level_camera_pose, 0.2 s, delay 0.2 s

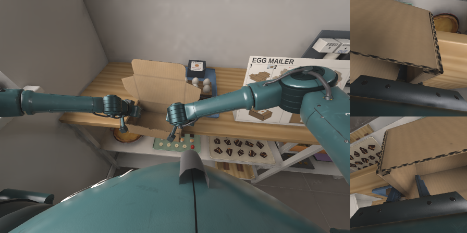R 36 474 376, 13 82 55, -97 0 23, 36. L -194 488 433, 12 82 56, -98 0 22, 9. Base. Head 6 50. Camera 1356, 0 77 64, 100 0 0
R509619344513582555403500523036 L451622358512582556402500522009 B500500500 E500500

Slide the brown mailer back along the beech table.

R509619344514582556403500524011 L452624358513582556403500523000
